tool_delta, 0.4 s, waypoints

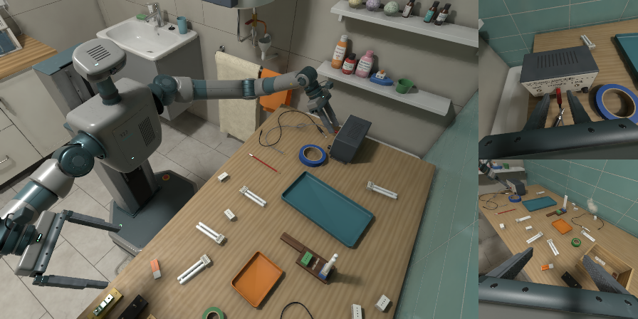R -324 646 244, 76 65 6, 8 1 -100, 128. L 422 813 885, 55 74 -38, -57 0 -82, 44. Base. Camera 884, 0 76 65, 100 0 0

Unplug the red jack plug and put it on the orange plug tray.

R500500500500500500500 L500500521500500500500
